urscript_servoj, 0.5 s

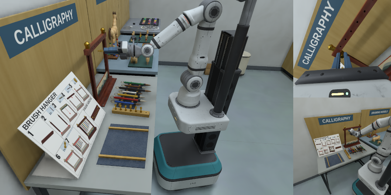R joints -3 -10 137 24 -37 33, 564 -31 335, 98 -20 -4, -16 -60 -79, 11. Torso joints 328. Base. Camera 507 957 687, -14 -82 -56, -99 16 2
servoj([-0.0470, -0.1720, 2.3930, 0.4192, -0.6498, 0.5752])
rq_move(230)
set_torso([0.328])
set_base([0.000, 0.000, 0.0000])

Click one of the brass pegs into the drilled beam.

servoj([-0.0356, -0.1314, 2.3618, 0.4029, -0.6969, 0.5645])
rq_move(255)
set_base([0.000, 0.000, 0.0001])
